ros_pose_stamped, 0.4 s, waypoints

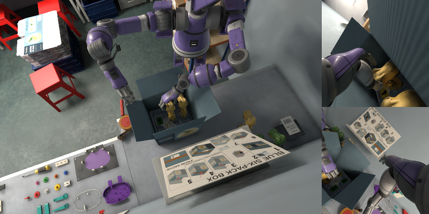R 468 -372 1315, 17 0 -99, 81 57 14, 96, tips 15 -36 106, 21 130 107, 4 130 109, -13 131 104. L 428 -171 1010, 23 5 -97, -28 96 -2, 62, tips 15 -9 125, 21 -85 125, 4 -86 125, -13 -86 122. Base. Camera 839 -136 2097, -34 -7 -94, -1 100 -8
right_pose: {position: {x: 0.4684, y: -0.3724, z: 1.3150}, orientation: {x: 0.460, y: 0.884, z: 0.040, w: 0.076}}
right_gripper: {position: 0.0960}
right_thumb: {thumb_x: 0.0147, thumb_y: -0.0363, thumb_z: 0.1062}
right_index: {index_x: 0.0209, index_y: 0.1296, index_z: 0.1070}
right_middle: {middle_x: 0.0036, middle_y: 0.1300, middle_z: 0.1086}
right_ring: {ring_x: -0.0128, ring_y: 0.1311, ring_z: 0.1044}
left_pose: {position: {x: 0.4277, y: -0.1705, z: 1.0102}, orientation: {x: -0.144, y: 0.982, z: 0.010, w: 0.120}}
left_gripper: {position: 0.0617}
left_thumb: {thumb_x: 0.0154, thumb_y: -0.0085, thumb_z: 0.1245}
left_index: {index_x: 0.0211, index_y: -0.0849, index_z: 0.1254}
left_middle: {middle_x: 0.0036, middle_y: -0.0856, middle_z: 0.1248}
left_ring: {ring_x: -0.0130, ring_y: -0.0861, ring_z: 0.1219}
base: {forward: 0.0000, left: 0.0000, turn_left: 0.000}

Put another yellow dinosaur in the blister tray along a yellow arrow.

right_pose: {position: {x: 0.4683, y: -0.3724, z: 1.3150}, orientation: {x: 0.460, y: 0.884, z: 0.040, w: 0.076}}
right_thumb: {thumb_x: 0.0146, thumb_y: -0.0359, thumb_z: 0.1067}
right_index: {index_x: 0.0209, index_y: 0.1301, index_z: 0.1069}
right_middle: {middle_x: 0.0034, middle_y: 0.1295, middle_z: 0.1084}
right_ring: {ring_x: -0.0130, ring_y: 0.1307, ring_z: 0.1038}
left_pose: {position: {x: 0.4269, y: -0.1671, z: 1.1646}, orientation: {x: -0.144, y: 0.982, z: 0.010, w: 0.120}}
left_thumb: {thumb_x: 0.0155, thumb_y: -0.0086, thumb_z: 0.1246}
left_index: {index_x: 0.0211, index_y: -0.0851, index_z: 0.1254}
left_middle: {middle_x: 0.0037, middle_y: -0.0864, middle_z: 0.1248}
left_ring: {ring_x: -0.0130, ring_y: -0.0863, ring_z: 0.1220}
base: {forward: 0.0000, left: -0.0002, turn_left: 0.000}
